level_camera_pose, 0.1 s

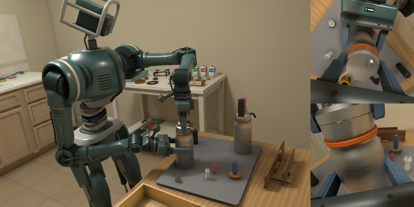R 81 528 976, 98 17 6, 6 0 -100, 75. L 74 440 976, -3 100 1, 0 -1 100, 61. Base. Camera 631, -3 32 95, 100 9 0
R520632494598517506506500400075 L518610494497600501500499600061 B500500500

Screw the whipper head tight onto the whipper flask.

R520632494598517507507500400066 L519610494498600499524502597052
